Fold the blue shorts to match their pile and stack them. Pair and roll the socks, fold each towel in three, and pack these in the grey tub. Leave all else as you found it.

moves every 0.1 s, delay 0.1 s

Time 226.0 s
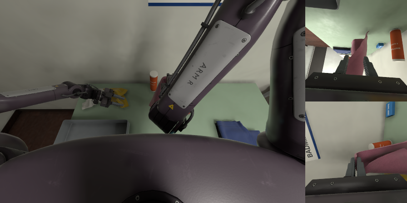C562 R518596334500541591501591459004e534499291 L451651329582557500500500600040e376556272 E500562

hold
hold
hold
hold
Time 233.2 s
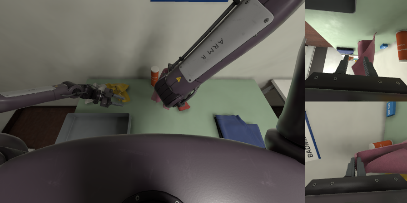C562 R521596350500541591500591459004e549497292 L451650329582557500500500600040e376556270 E500562

R503499514 B484503501
R503499515 B484502501
R503499514 B485502500
R504499513 B485502500
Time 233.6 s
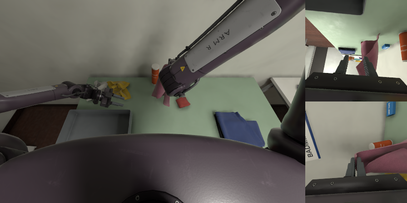C562 R522595357500541591500591459004e553497292 L451650329582557500500500600040e376556271 E500562

R504499513 B486502500
R504499512 B487502501
R503499511e500500501 B488502501
R502499510e498500500 B488501501
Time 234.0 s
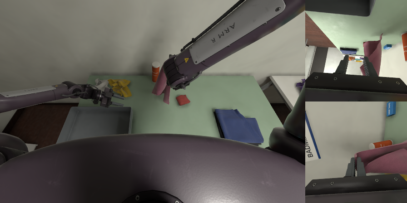C562 R523596364500541591500591459004e555496292 L450650329582557500500500600040e375556271 E500562

R502499508 B490501500
R503499506 B491501500
R503499506 B493501500
R502499505 B494501500
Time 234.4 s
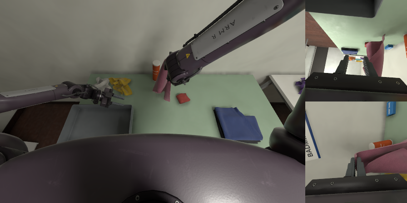C562 R523595368500541591500591459004e556497293 L451650329582557500500500600040e376556271 E500562

R502499503e503504503 B496501500
Re504504503
hold
R501500499
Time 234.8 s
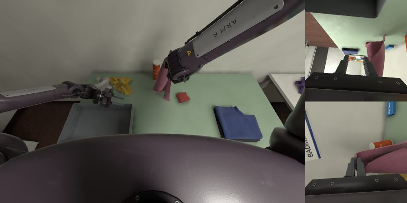C562 R524595369500541591500591459004e557497293 L451650329582557500500500600040e376556272 E500562

hold
hold
hold
hold
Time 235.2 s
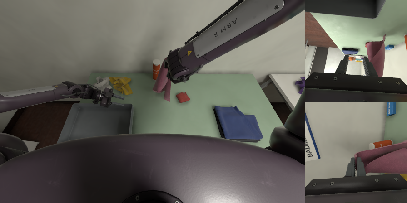C562 R524596369500541591500591459004e557497293 L450650328582557500500500600040e376556271 E500562

hold
hold
hold
hold
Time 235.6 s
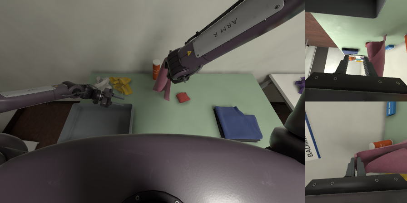C562 R523595369500541591500591459004e557497293 L450650329582557500500500600040e376556271 E500562

hold
hold
hold
hold
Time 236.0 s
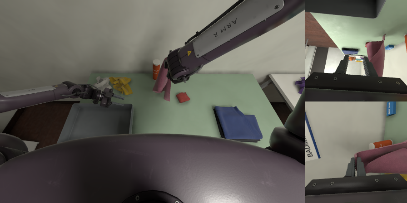C562 R523596369500541591500591459004e557497293 L451650328582557500500500600040e376556271 E500562

hold
hold
hold
hold
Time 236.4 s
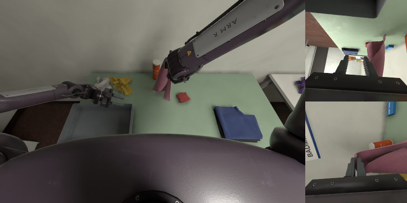C562 R523596369500541591500591459004e557497293 L451650328582557500500500600040e376556271 E500562

hold
hold
hold
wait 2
Re510506505
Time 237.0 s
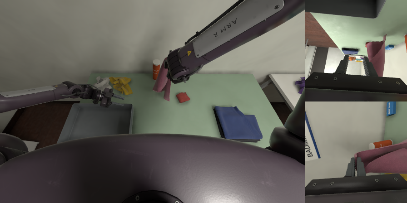C562 R523596369500541591500591459004e557497293 L450650328582557500500500600040e376556271 E500562

Re530516511
Re544527514
Re546533513
R502499499e543536511
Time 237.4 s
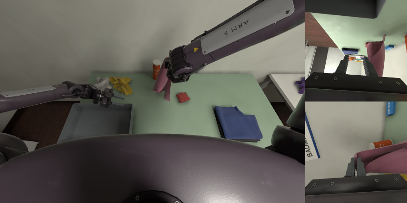C562 R524595369500541591500591459004e574507298 L451650328582557500500500600040e376556271 E500562

Re539539508
Re535540505
Re531540502
Re528542500
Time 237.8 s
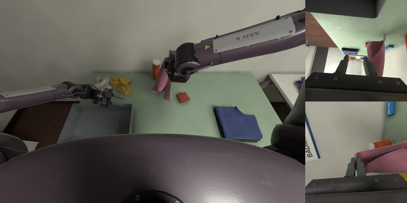C562 R523596369500541591500591459004e589524300 L450650328582557500500500600040e375556271 E500562

Re524541498
Re520538495
Re517537494
Re515536492
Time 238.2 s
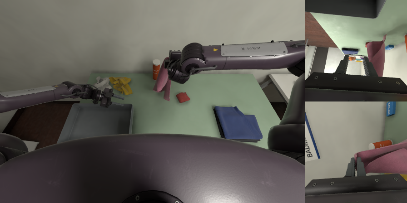C562 R523596369500541591500591459004e599542298 L450650328582557500500500600040e375556271 E500562

Re513534491
Re510532490
Re508530490
Re507528489
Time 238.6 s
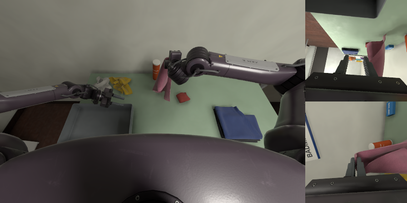C562 R523596369500541591500591459004e604557293 L450650328582557500500500600040e375556271 E500562

Re506526489
Re504523489
Re503521489
Re502519489
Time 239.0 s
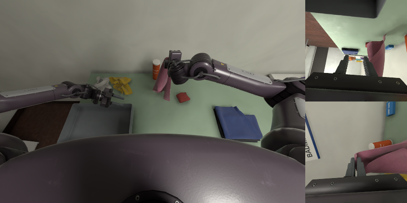C562 R523596369500541591500591459004e606570288 L450650328582557500500500600040e375556271 E500562

Re501517490
Re500516491
R501498499
hold
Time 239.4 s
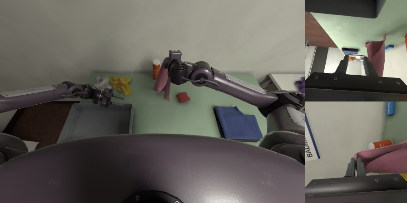C562 R523596369500541591500591459004e606577284 L450650329582557500500500600040e375556271 E500562

hold
hold
hold
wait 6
R501498498500499497500
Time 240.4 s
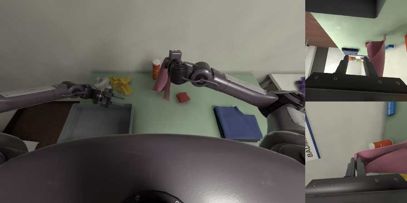C562 R523595369500541591500591459004e606576284 L450650329582557500500500600040e375556271 E500562

R501498498499499493500
R500499498498498490500
R499498498498497487500
R499498498498497485500
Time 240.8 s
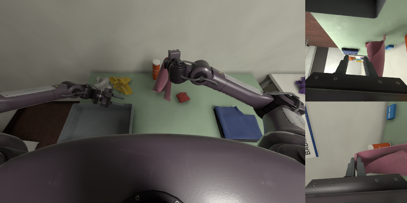C562 R523595369502543590512589457004e602581285 L450650329582557500500500600040e375556271 E500562

R499498498498497485500
R499498498498497485500
R499498498497497484500
R499497498497497484500
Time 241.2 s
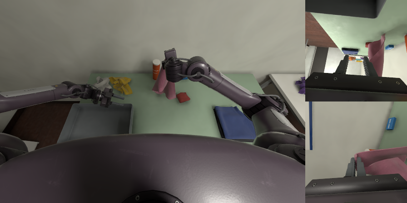C562 R522595369508545589534582455005e595588286 L450650329582557500500500600040e375556271 E500562

R499498497498497484500
R500498497498497484500
R500498498497497484500
R500498498497497484500
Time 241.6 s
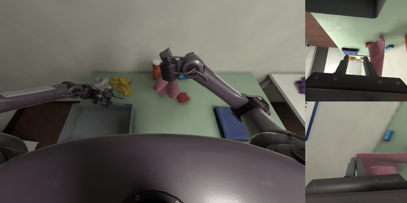C562 R521594368515546588555570454005e589592288 L450650328582557500500500600040e375556271 E500562

R499498498497497484500
R499498497497496484500
R500498498498496484500
R500498498498497485500
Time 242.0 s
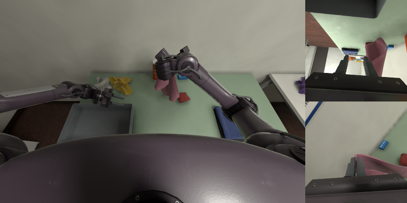C562 R521594368522545586573551455005e583594289 L450650328582557500500500600040e375556271 E500562

R500498498497497485500
R500498498497497484500
R499498497498497484500
R499498497498497485500
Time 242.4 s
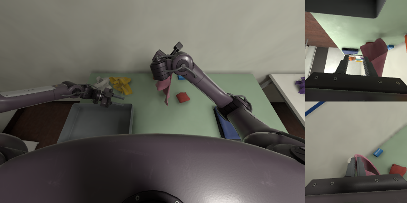C562 R520593368528543586585531457005e579594291 L450650328582557500500500600040e375556271 E500562

R499498498497497485500
R500498498497497485500
R500498498498497486500
R500498498498498489500
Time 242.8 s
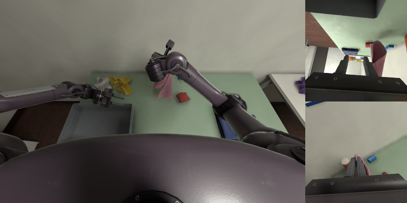C562 R519593367534539586591509460005e575594293 L450650328582557500500500600040e376556271 E500562

R501498498499499493500
R501499498500499497500
hold
hold
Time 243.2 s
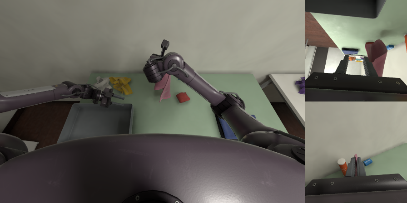C562 R519593367536537586592500461005e575594293 L451650328582557500500500600040e376556271 E500562

hold
hold
R501499499
R502499499
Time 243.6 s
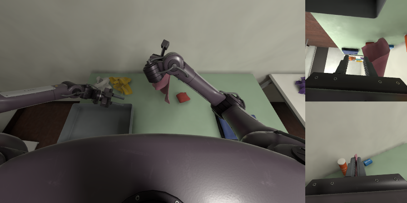C562 R519593367536537586592500461005e575594293 L450650328582557500500500600040e375556271 E500562

R502499499
hold
hold
hold
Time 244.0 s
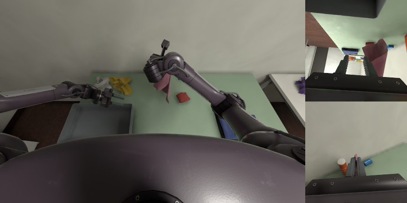C562 R519593367536537586592500461005e575594293 L450650328582557500500500600040e375556271 E500562

hold
hold
hold
hold
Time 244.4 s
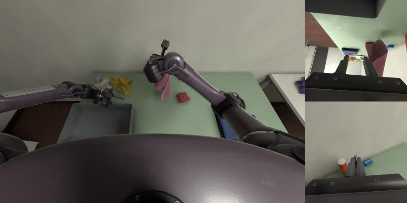C562 R519593367536537586592500461005e575594293 L450650328582557500500500600040e376556271 E500562

hold
hold
hold
hold
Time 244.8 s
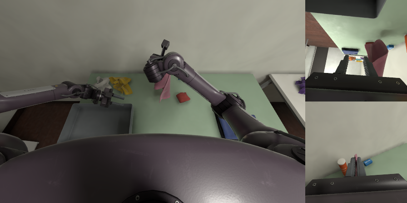C562 R519593367536537586592500461005e575594293 L450650328582557500500500600040e375556271 E500562

hold
hold
hold
hold
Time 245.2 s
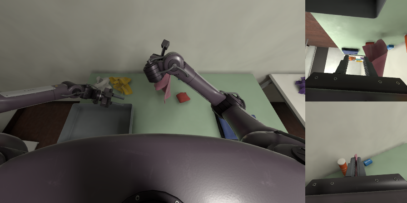C562 R519593367536537586592500461005e575594293 L450650328582557500500500600040e376556271 E500562

hold
hold
hold
hold
